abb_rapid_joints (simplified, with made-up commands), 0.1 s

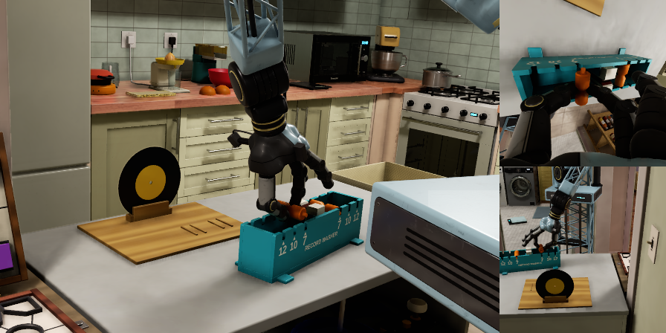R joints -53 52 -46 116 26 22 59, 666 62 121, 19 -38 -90, 43 -80 43, 14, tips 0 -22 175, 30 94 176, 0 16 177, -30 95 176. Torso joints 624. Camera -338 605 486, 88 -40 -25, -40 -92 7
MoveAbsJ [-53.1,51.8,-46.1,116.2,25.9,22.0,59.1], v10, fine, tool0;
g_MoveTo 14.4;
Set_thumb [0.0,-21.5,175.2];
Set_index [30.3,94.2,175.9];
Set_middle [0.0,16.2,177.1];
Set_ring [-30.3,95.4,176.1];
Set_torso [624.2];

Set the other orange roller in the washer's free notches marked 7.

MoveAbsJ [-52.2,52.9,-44.8,116.1,26.5,20.7,59.0], v80, fine, tool0;
g_MoveTo 0.3;
Set_thumb [0.0,-8.6,170.3];
Set_index [30.3,94.3,175.9];
Set_middle [0.0,-0.9,170.1];
Set_ring [-30.3,94.7,176.7];
